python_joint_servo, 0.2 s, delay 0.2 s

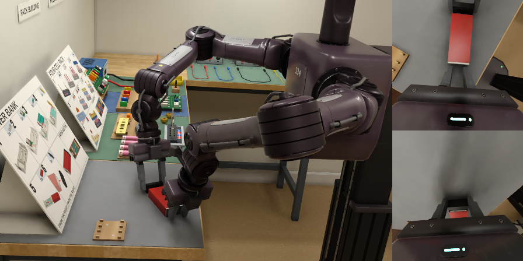R joints 92 27 -106 90 -64 15 39, 482 -46 20, -12 26 -96, -91 -42 0, 48. L joints 102 52 -124 124 -41 -7 -90, 414 101 18, 18 -38 -91, -91 -42 0, 24. Torso joints 744. Base. Camera 479 1108 639, -9 -93 -36, -100 6 7
right.servo_j([1.611, 0.475, -1.853, 1.564, -1.122, 0.264, 0.680])
right.gripper.move(0.048)
left.servo_j([1.788, 0.908, -2.162, 2.162, -0.707, -0.130, -1.573])
left.gripper.move(0.024)
torso.move(0.744)
base.move(0.000, 0.000, 0.000)

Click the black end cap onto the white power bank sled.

right.servo_j([1.600, 0.467, -1.851, 1.555, -1.114, 0.263, 0.679])
right.gripper.move(0.038)
